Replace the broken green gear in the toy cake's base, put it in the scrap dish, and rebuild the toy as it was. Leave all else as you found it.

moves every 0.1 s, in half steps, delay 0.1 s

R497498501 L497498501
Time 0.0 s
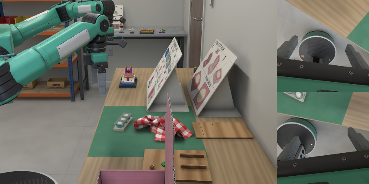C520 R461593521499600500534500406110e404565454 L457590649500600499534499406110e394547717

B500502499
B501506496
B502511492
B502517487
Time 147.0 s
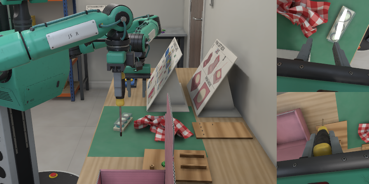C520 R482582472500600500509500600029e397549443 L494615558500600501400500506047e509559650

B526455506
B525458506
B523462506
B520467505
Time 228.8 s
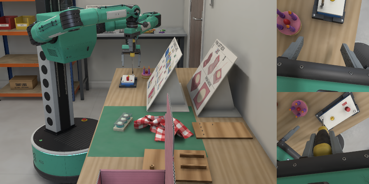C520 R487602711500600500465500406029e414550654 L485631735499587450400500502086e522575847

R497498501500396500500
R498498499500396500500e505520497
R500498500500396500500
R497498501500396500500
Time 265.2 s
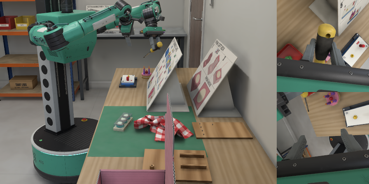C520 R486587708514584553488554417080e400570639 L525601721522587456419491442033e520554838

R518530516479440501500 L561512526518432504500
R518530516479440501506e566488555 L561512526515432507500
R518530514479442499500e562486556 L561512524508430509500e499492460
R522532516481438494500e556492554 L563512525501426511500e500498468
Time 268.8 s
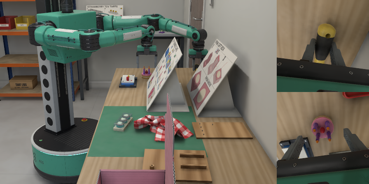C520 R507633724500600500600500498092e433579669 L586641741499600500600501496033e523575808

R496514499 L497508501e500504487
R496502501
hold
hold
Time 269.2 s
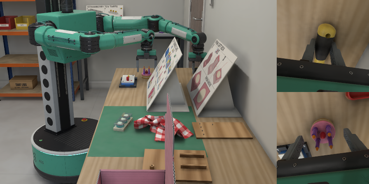C520 R507637724500600500600500498092e433581669 L586644741500600500600500496033e523576809

R498518499500500500497
R498536499 L496498501502500501526
R498538499503500499497
R498528499501500498460 L498494499500500500525
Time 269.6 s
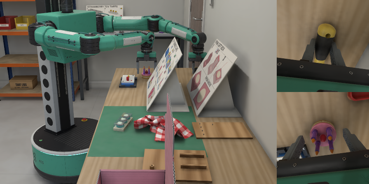C520 R507642724500600500600500498089e433584669 L586644741500600500600500496039e523576808

R496514501500500500460 L498468499
R497498501500500500460 L496440501500500500505
R498472499500500500490 L489418501
R498444499500500500490 L479408501
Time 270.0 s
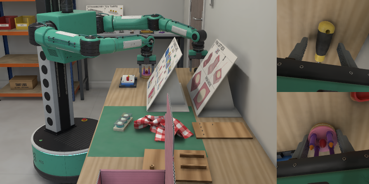C520 R507645724500600500600500498059e432586669 L586638741500600500600500496069e523573809

R497436501500500500490 L455414502e499452529
R497444501 L434430501
R496466499 L434448501
L449464500
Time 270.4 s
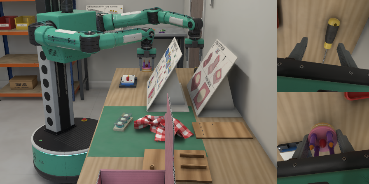C520 R507634724500600500600500498059e433580669 L578621741500600500600500496069e523563817

L471482499
hold
L496498501500500500500
hold
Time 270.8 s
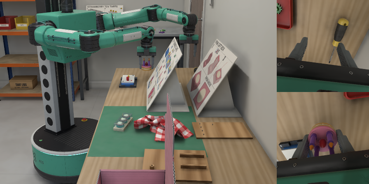C520 R507633724500600500600500498059e433580669 L571617741500600500600500496069e523561821

hold
R477498488
R456498475
R435498462500498500500 L496498499
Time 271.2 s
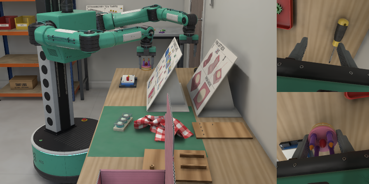C520 R506633723500600500600500498059e431580668 L571617741500600500600500496069e523561821

R422498455e445500436 Le501506492
R416498453502498501500e440496434
R421498457e440500440
R437498467e453506457 Le499494491
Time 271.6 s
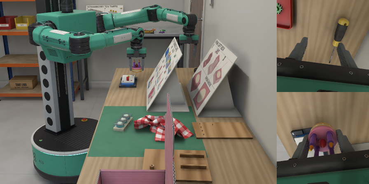C520 R490633715500600501600500499059e420580654 L571617741500600500600500496069e523561821

R455498477
R477498488
hold
hold
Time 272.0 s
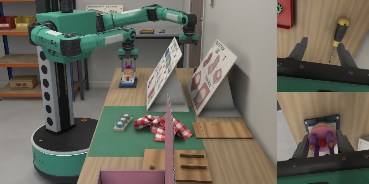C520 R481633709500600501600500499059e412581647 L571617741500600500600500496069e523560821

R498498499
R497498497
R497500482
R497502470
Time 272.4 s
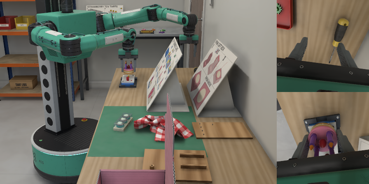C520 R481633709500600501600500499059e412581647 L571617741500600500600500496069e523560821

R497504472
R498506480
R499510491
R497514497
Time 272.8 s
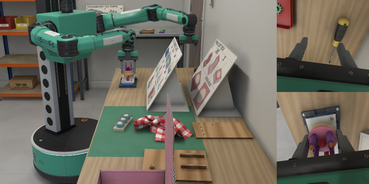C520 R481634704500600501600500499059e409581645 L571617741500600500600500496069e523560821

R497518501
R497520501
R498522499
R498524499
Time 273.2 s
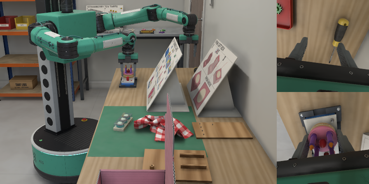C520 R481638703500600501600500499059e409584645 L571617741500600500600500496069e523560821

R498524499
hold
hold
hold
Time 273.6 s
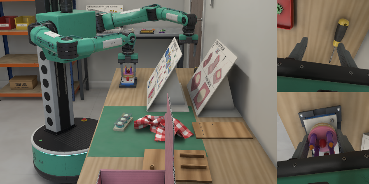C520 R481638703500600501600500499059e409584645 L571617741500600500600500496069e523560821

hold
R498514499
R496504499502500501529
R496500499
R497494501501500498525
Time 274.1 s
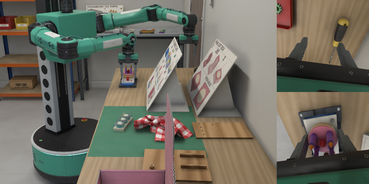C520 R481638703500600501600500499076e409584645 L571617741500600500600500496069e523560820

R497468503
R496446501500500500503e502468501 Le499502496
R497424497
R498414493500500500503
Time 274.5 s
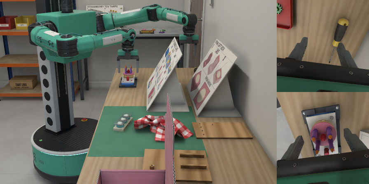C520 R481630703500600501600500499093e409581644 L571617741500600500600500496069e523560821

R497414476
R497420457498500499503
R495434437
R496450429500502500500
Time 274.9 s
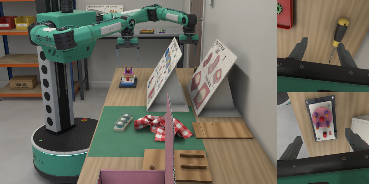C520 R481613697500600501600500499099e407572643 L571617741500600500600500496069e523560821

R495462437500502500500e473482485
R496472454e480484489
R497486478
hold
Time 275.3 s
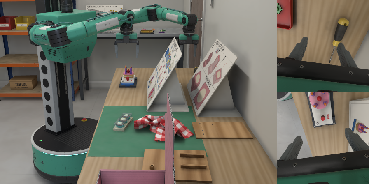C520 R480606685500600501600500498099e401567640 L571617741500600500600500496069e523560821

hold
hold
hold
hold
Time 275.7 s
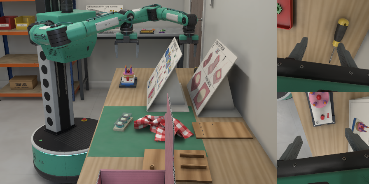C520 R480606685500600501600500498099e401567640 L571617741500600500600500496069e523560821

R498498499
hold
hold
hold
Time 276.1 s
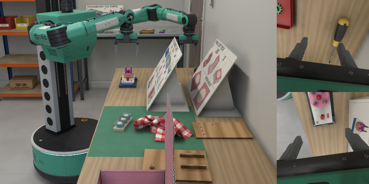C520 R480606685500600501600500498099e401567640 L571617741500600500600500496069e523560821

done
